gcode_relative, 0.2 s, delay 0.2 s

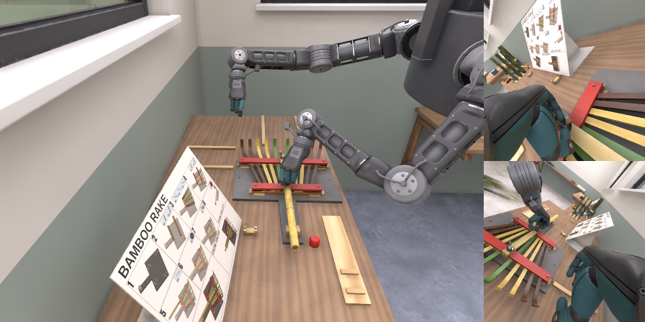R 665 -153 180, 0 0 -100, 0 100 0, 25, tips 16 19 106, 16 75 108, 6 43 74, -10 40 66. L 491 117 44, 0 0 -100, -52 -85 0, 7, tips 18 -32 106, 18 -63 107, 6 -43 74, -10 -40 66. Base. Camera 621 937 650, 3 -84 -54, -100 -4 0

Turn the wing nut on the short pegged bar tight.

T1 G91 G1 X0.0 Y0.0 Z0.0 A0.0 B0.0 C0.0 S24.8
T2 G91 G1 X0.8 Y0.4 Z-0.4 A0.0 B-0.1 C-18.6 S0.0
T2 M100 (thumb) 0.0 -5.0 -2.5
T2 M100 (index) 0.0 3.1 -1.4
T2 M100 (middle) 0.0 0.1 -4.4
T2 M100 (ring) 0.0 0.7 -3.5
